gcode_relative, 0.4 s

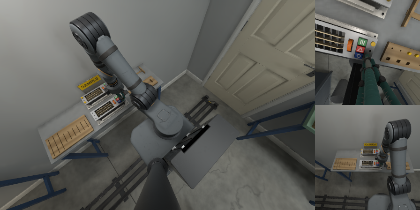R 470 84 68, -1 0 -100, 87 -49 -1, 13. Base. Camera -14 130 799, 32 -27 -91, -64 -77 0

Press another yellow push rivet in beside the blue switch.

G91 G1 X-0.1 Y0.0 Z-4.7 A0.0 B0.0 C0.0 S0.3
